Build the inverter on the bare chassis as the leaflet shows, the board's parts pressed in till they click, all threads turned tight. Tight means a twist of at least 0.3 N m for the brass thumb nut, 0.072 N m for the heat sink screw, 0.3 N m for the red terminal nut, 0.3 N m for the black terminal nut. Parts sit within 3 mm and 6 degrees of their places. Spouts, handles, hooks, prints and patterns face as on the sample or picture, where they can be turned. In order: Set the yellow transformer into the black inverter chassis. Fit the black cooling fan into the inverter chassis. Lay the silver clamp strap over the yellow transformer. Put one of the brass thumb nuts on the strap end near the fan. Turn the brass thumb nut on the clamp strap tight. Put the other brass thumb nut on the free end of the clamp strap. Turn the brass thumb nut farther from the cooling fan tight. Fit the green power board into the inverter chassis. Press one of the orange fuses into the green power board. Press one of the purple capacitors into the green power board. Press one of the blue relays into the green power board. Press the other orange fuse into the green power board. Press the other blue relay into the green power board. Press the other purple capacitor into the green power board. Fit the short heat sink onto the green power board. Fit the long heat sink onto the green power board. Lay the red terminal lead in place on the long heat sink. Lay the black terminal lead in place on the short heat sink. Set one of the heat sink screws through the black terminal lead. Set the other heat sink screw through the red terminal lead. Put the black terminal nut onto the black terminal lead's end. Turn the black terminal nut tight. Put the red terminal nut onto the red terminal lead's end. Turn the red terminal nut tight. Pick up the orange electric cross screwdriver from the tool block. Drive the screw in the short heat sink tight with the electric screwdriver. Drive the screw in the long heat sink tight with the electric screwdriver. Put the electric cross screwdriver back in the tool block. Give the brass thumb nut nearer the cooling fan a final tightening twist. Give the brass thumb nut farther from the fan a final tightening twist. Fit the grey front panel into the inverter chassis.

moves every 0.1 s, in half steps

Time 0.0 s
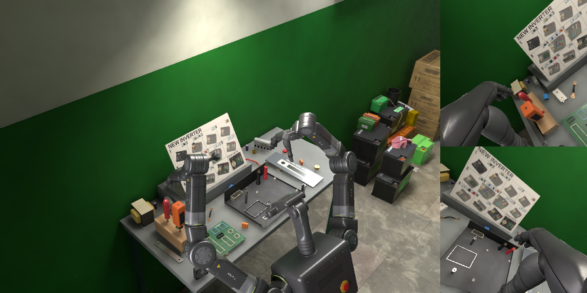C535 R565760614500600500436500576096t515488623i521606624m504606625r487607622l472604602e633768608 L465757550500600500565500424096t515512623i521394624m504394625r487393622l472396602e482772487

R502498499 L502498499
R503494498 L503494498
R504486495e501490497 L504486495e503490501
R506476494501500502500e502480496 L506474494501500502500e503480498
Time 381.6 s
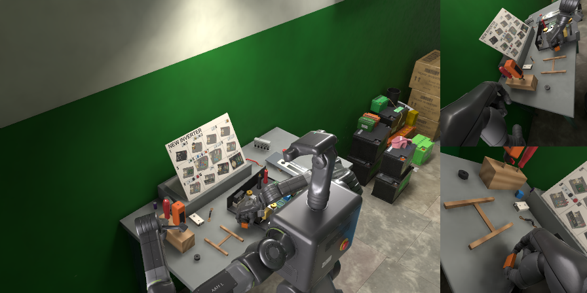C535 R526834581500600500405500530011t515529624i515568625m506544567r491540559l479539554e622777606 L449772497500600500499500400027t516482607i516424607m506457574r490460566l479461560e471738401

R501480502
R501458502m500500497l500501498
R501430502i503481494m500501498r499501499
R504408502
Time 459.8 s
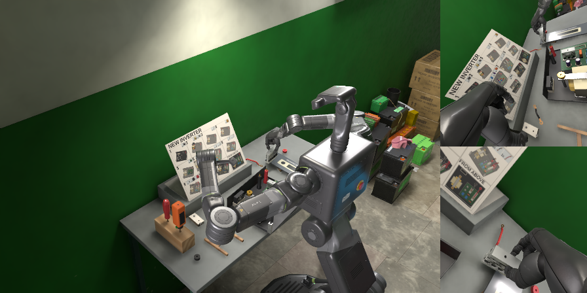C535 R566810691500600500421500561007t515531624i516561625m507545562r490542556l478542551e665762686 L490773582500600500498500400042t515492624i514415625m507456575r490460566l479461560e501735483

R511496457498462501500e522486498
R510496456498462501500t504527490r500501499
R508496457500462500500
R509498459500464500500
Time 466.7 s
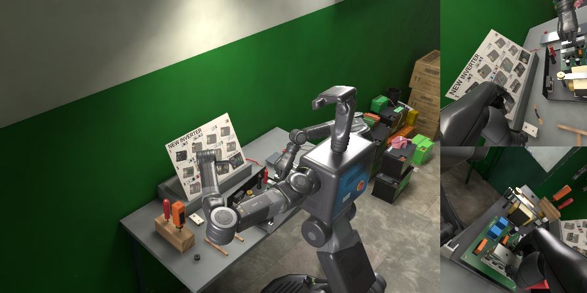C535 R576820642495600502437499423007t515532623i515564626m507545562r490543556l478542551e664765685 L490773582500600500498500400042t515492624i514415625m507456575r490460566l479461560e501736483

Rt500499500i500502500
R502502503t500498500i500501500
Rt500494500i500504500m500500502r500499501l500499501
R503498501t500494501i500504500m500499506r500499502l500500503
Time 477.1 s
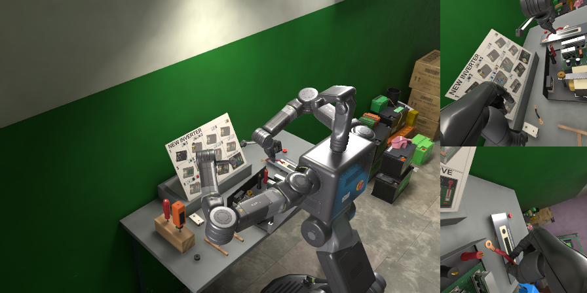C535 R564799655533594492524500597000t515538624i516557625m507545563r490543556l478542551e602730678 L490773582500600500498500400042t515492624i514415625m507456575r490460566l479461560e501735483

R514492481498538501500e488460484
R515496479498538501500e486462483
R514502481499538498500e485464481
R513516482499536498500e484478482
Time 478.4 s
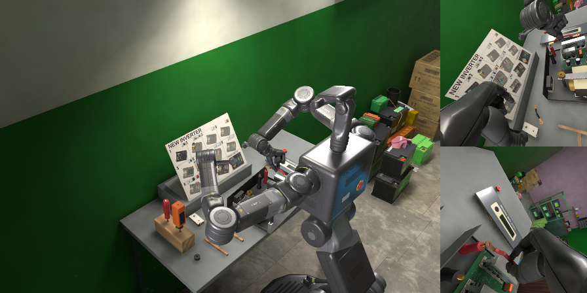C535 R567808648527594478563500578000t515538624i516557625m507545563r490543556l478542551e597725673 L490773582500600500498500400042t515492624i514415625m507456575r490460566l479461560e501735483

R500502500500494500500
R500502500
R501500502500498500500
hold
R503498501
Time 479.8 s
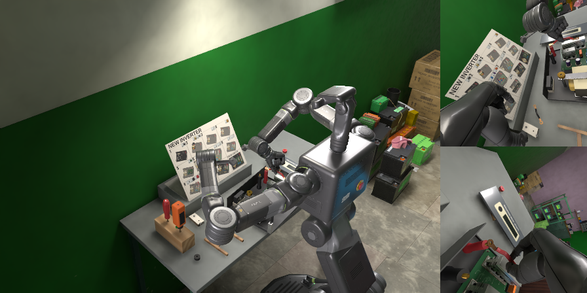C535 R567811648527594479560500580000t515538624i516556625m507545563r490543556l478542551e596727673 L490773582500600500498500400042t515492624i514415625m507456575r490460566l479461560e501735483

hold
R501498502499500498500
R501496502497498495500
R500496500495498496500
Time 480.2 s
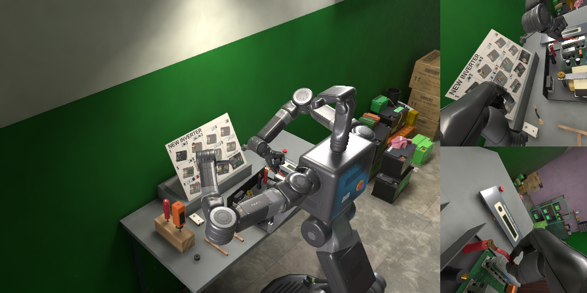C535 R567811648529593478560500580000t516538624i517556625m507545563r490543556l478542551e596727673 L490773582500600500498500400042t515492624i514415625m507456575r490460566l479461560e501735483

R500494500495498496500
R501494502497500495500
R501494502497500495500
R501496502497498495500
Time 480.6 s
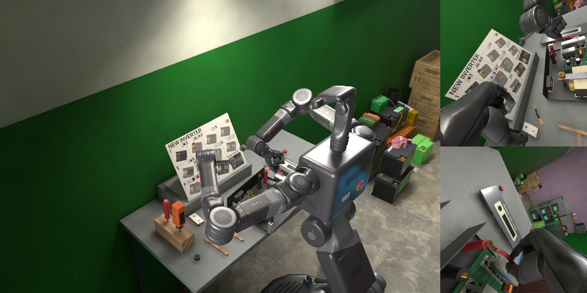C535 R567810648532591476560500580000t516538624i517556625m507545563r490543556l478542551e596728672 L490773582500600500498500400042t515492624i514415625m507456575r490460566l479461560e501735483

R501496502
R503496501496500498500
R503498501496500498500
R503506501498500497500
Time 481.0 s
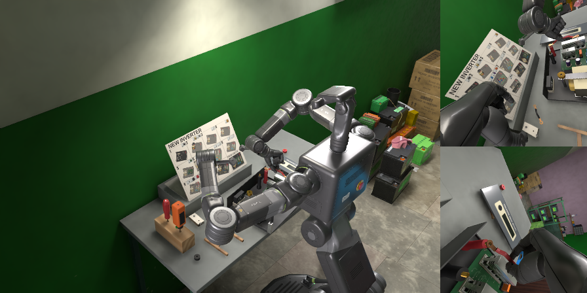C535 R567810648534590474559501581000t516538624i517556625m507545563r490543556l478542551e595728672 L490773582500600500498500400042t515492624i514415625m507456575r490460566l479461560e501735483

R503512501
hold
R503502501
Rt500506498i500495498
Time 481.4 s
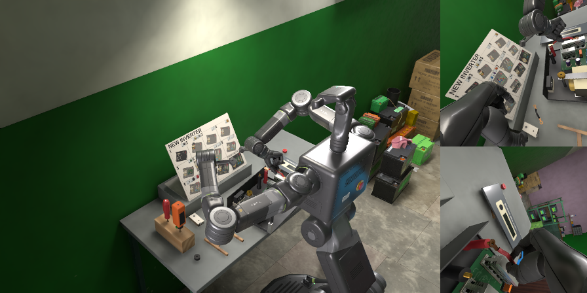C535 R567812648535590474559501581000t515538624i517556624m507545563r490543556l478542551e595730672 L490773582500600500498500400042t515492624i514415625m507456575r490460566l479461560e501735483

Rt500503499i500498499m500500501r500500501l500500501
Rm500500502r500499502l501499502
Rm500499503r500499502
Rr500499502l501499502
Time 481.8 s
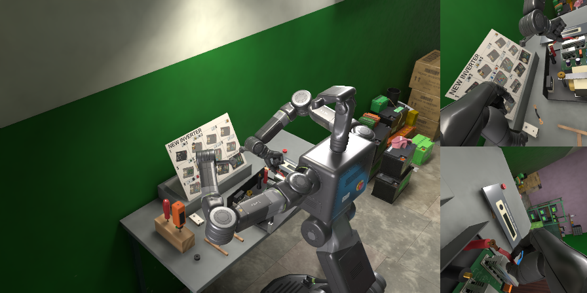C535 R567812648535590474559501581000t515538624i516557624m507544566r490542558l479541553e595730672 L490773582500600500498500400042t515492624i514415625m507456575r490460566l479461560e501735483

R503500501
hold
hold
hold
R503498501499500498500
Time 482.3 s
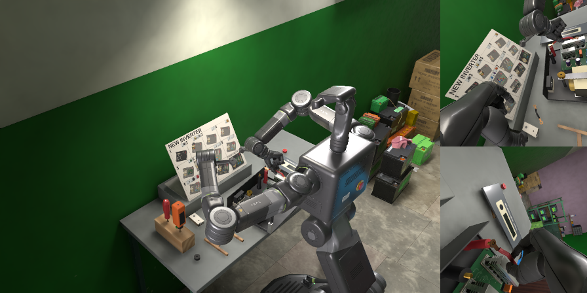C535 R567812648535590474559501581000t515538624i516557624m507544566r490542559l479540554e595730672 L490773582500600500498500400042t515492624i514415625m507456575r490460566l479461560e501735483

R501496502498502497500
R500494500496502498500
R500494500496500498500
R501496502497500495500
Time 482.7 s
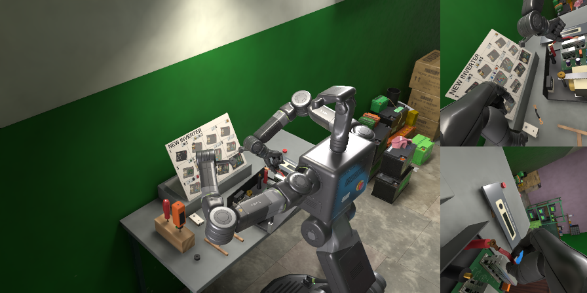C535 R567811649537588471560501580000t515538624i516557624m507544566r490542559l479540554e595730672 L490773582500600500498500400042t515492624i514415625m507456575r490460566l479461560e501735483

R501496502497502495500
R503496501498502497500
R503496501498502497500
R500496500495502496500
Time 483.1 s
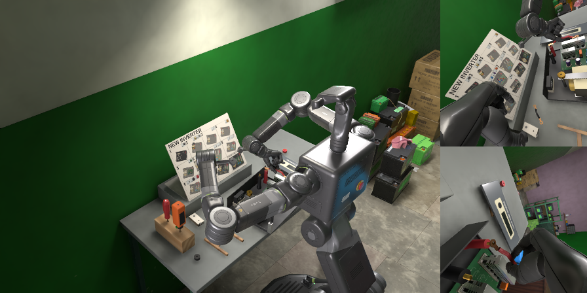C535 R567811649540586469561501579000t515538624i516557624m507544566r490542559l479540554e594731672 L490773582500600500498500400042t515492624i514415625m507456575r490460566l479461560e501735483

R500496500495502496500
R503494501497502495500
R503496501
R501498502498500497500
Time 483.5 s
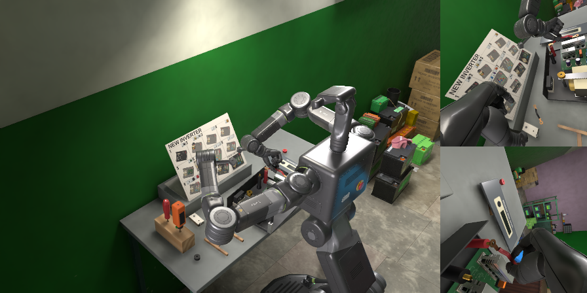C535 R566810649542584466562501579000t515538624i516557624m507544566r490542559l479540554e594732672 L490773582500600500498500400042t515492624i514415625m507456575r490460566l479461560e501735483

R501500502498500497500
R502506499
R502510499
R503508501t501503499i500497500m500500501
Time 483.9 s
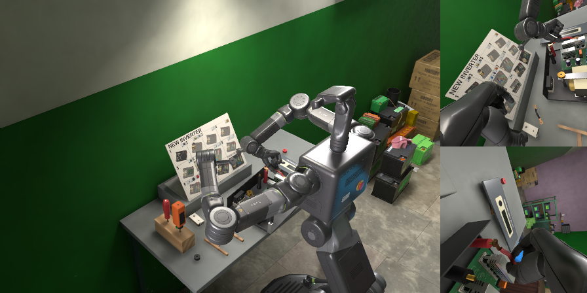C535 R566812649543583465562500578000t515538624i516557624m507544566r490542559l479540554e593733671 L490773582500600500498500400042t515492624i514415625m507456575r490460566l479461560e501735483

hold
hold
hold
hold
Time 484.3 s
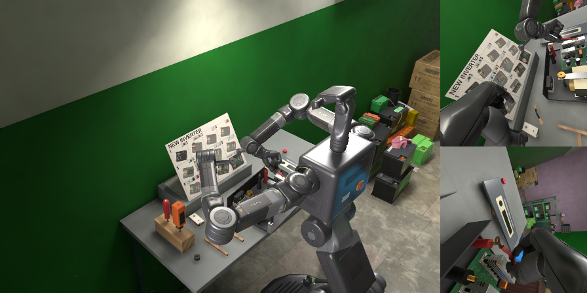C535 R566812649543583465562500578000t516538624i516557625m507544567r490542559l479540554e593733671 L490773582500600500498500400042t515492624i514415625m507456575r490460566l479461560e501735483

hold
hold
hold
hold
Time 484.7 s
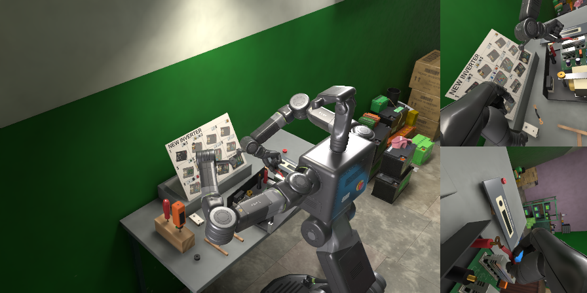C535 R566812649543583465562500578000t516538623i516557625m507544567r490542559l479540554e593733671 L490773582500600500498500400042t515492624i514415625m507456575r490460566l479461560e501735483

hold
hold
hold
hold
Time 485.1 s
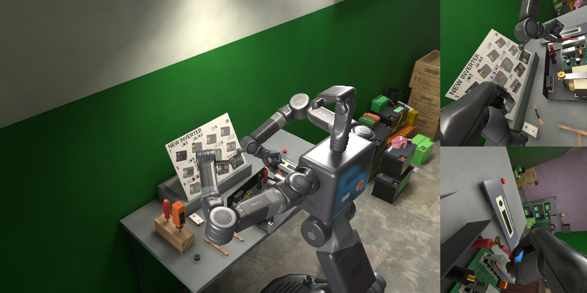C535 R566812649543583465562500578000t516538623i516557625m507544567r490542559l479540554e593733671 L490773582500600500498500400042t515492624i514415625m507456575r490460566l479461560e501735483

hold
hold
R503498501497500499500
R502496499496498498500
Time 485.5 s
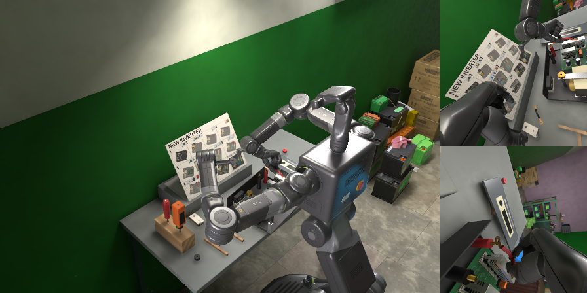C535 R566812649544583464562501579000t516538623i516557625m507544567r490542559l479540554e593733671 L490773582500600500498500400042t515492624i514415625m507456575r490460566l479461560e501735483

R502496499498496497500
R502496499498494497500
R503496501496496498500
R503496501496496498500
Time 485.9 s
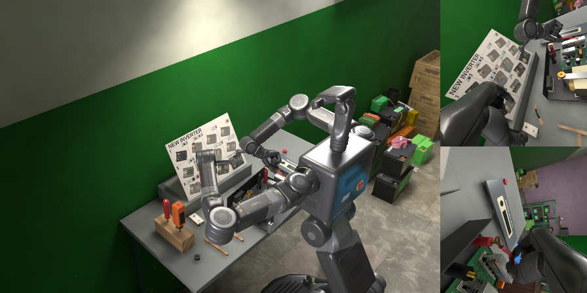C535 R566811648546581464559501580000t516538623i516557625m507544567r490542559l479540554e592734671 L490773582500600500498500400042t515492624i514415625m507456575r490460566l479461560e501735483

R501496502497496495500i501496499
R500496500497496495500
R502496499498496497500
R502494499496496498500
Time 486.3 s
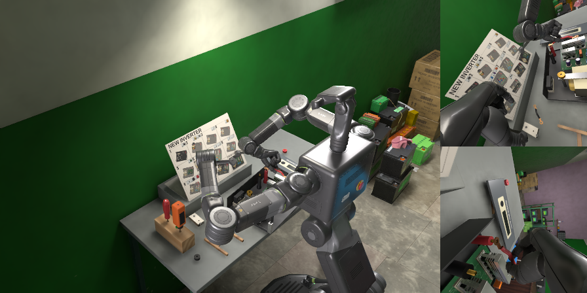C535 R566811649550579464557501582000t516538624i517556625m507544567r490542559l479540554e591734670 L490773582500600500498500400042t515492624i514415625m507456575r490460566l479461560e501735483

R503494501496496498500
R503496501498496497500
R503498501498496497500
R502500499498496497500
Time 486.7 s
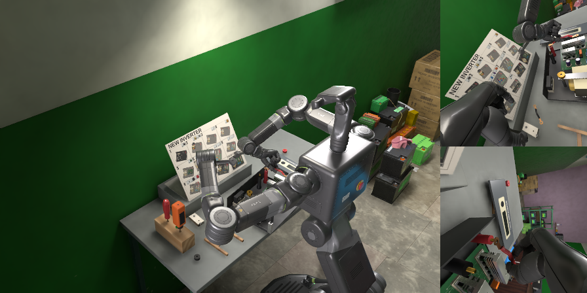C535 R566810649553576464554502584000t516538624i517556625m507544567r490542559l479540554e591735669 L490773582500600500498500400042t515492624i514415625m507456575r490460566l479461560e501735483

R502506499
R503512501
R503508501
Rt500502500
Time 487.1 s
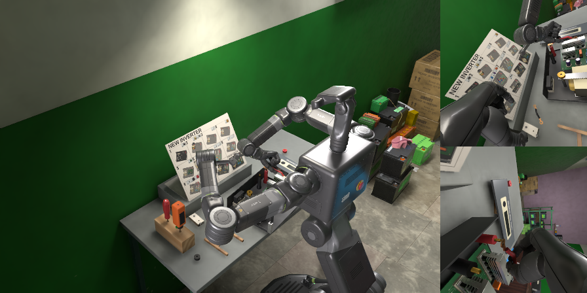C535 R566812648554576464554502584000t516540623i517554625m507544567r490542559l479540554e590736669 L490773582500600500498500400042t515492624i514415625m507456575r490460566l479461560e501735483

hold
hold
R503498501499502498500t500502499i500498499
R503498501498504497500
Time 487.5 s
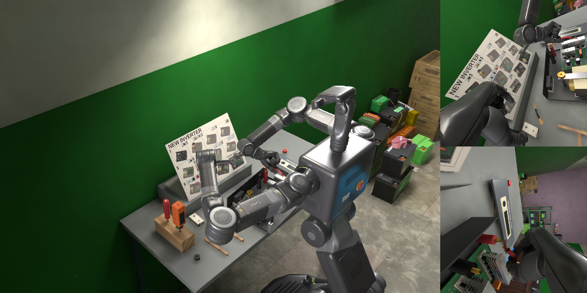C535 R566812649555575463555502584000t516541623i517554624m507544567r490542559l479540554e590736669 L490773582500600500498500400042t515492624i514415625m507456575r490460566l479461560e501735483

R503498501498504497500
R504498500497504495500
R504498500497504495500t499497501i499502501m500500507r500498507l500499506
R503498501497504495500t499500502i500500502
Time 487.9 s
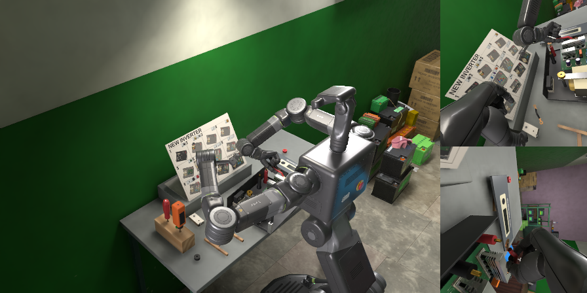C535 R566812648556572460557502582000t516540623i516555625m507543571r490540563l479539557e590738669 L490773582500600500498500400042t515492624i514415625m507456575r490460566l479461560e501735483

R503498501497504495500i500499501
R503498501498504497500t500503501i501496500e494498494
R504498500498504497500t500503499i500496499e494496494
R503498501497504495500t501506497i501493497m500500498r500501498l500500498e493498493
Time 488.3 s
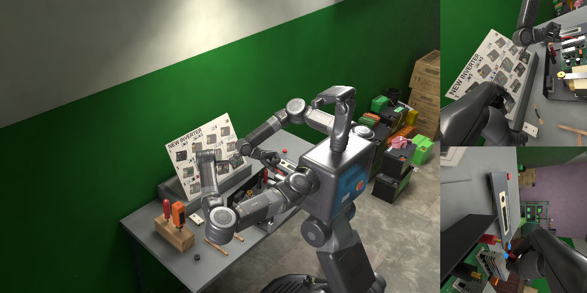C535 R567812648557570457559501580000t515540625i517553626m507544574r490540566l479539559e589738668 L490773582500600500498500400042t515492624i514415625m507456575r490460566l479461560e501735483

R503498501497504495500t501505498i501495498m500500497r500500497e493500493
R503498501500504496500t500506498i501494498m500500497r500500497l501500497e493500493
R504498500498504494500m500500497r500500497e492498491
R504498500497504495500m500500497l501501498
